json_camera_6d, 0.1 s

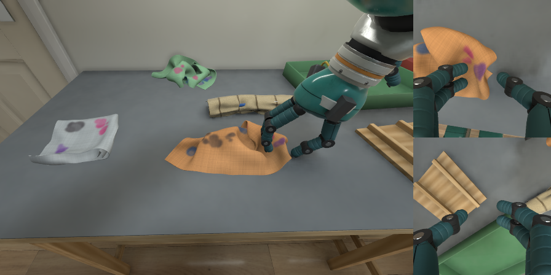R 339 -95 273, -1 71 71, -87 -35 34, 39, tips 0 -29 145, 12 28 146, -12 28 146. L 147 16 324, -24 65 72, 95 31 5, 39, tips 0 29 145, 12 -27 146, -12 -28 146. Base. Head 0 45. Camera 265, 0 -71 -71
{"right": {"position": [0.339, -0.095, 0.273], "rotation": [-0.486, 0.617, -0.618, -0.874, -0.348, 0.340], "gripper": 0.039, "thumb": [0.000, -0.029, 0.145], "index": [0.012, 0.028, 0.146], "middle": [-0.012, 0.028, 0.146]}, "left": {"position": [0.147, 0.016, 0.324], "rotation": [0.189, -0.693, 0.696, 0.951, 0.306, 0.046], "gripper": 0.039, "thumb": [0.000, 0.029, 0.145], "index": [0.012, -0.027, 0.146], "middle": [-0.012, -0.028, 0.146]}, "base": [0.000, 0.000, 0.000], "head": [0.000, 0.785]}

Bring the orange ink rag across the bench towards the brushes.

{"right": {"position": [0.338, -0.095, 0.273], "rotation": [-0.486, 0.617, -0.619, -0.874, -0.347, 0.340], "gripper": 0.040, "thumb": [0.000, -0.029, 0.146], "index": [0.012, 0.028, 0.146], "middle": [-0.012, 0.028, 0.146]}, "left": {"position": [0.150, 0.016, 0.323], "rotation": [0.180, -0.693, 0.698, 0.950, 0.306, 0.058], "gripper": 0.054, "thumb": [0.000, 0.040, 0.145], "index": [0.012, -0.039, 0.146], "middle": [-0.012, -0.039, 0.146]}, "base": [0.000, 0.000, 0.000], "head": [0.000, 0.785]}
